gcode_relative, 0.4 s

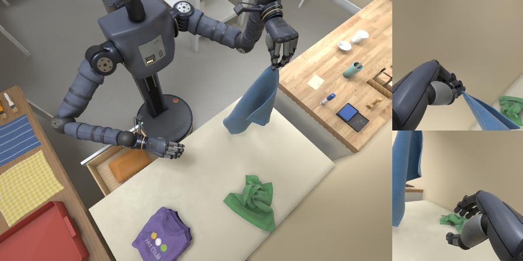R 534 -177 1026, 39 64 -66, 73 22 65, 46, tips 15 17 124, 21 77 125, 4 77 126, -12 78 121, -27 80 109. L 616 186 1365, 54 -25 -81, -73 34 -59, 0, tips 13 -50 122, 22 -51 126, 3 -46 123, -13 -47 122, -28 -49 110. Base. Camera 780 -291 1839, -29 26 -92, 63 77 2

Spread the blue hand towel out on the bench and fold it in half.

T1 G91 G1 X7.9 Y34.9 Z17.9 A7.2 B4.3 C-8.6 S45.4
